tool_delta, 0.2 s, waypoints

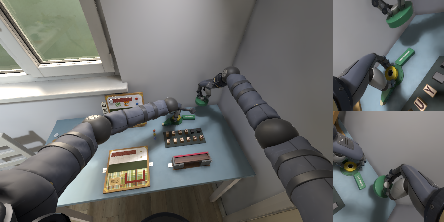R 203 528 597, 0 100 0, -56 0 83, 13, tips 15 29 124, 24 57 125, 6 56 125, -11 43 56, -22 42 51. L 60 633 542, 0 100 1, -27 1 -96, 41, tips 15 -20 124, 24 -76 125, 6 -76 125, -10 -42 56, -22 -42 51. Camera 669, 0 73 68, 100 0 0

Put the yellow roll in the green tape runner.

R500500500500500500487t501520494i498490496m499492496r500500500l500500500 L500500507500500500485t502479496i499511498m500510498r500500500l500500500
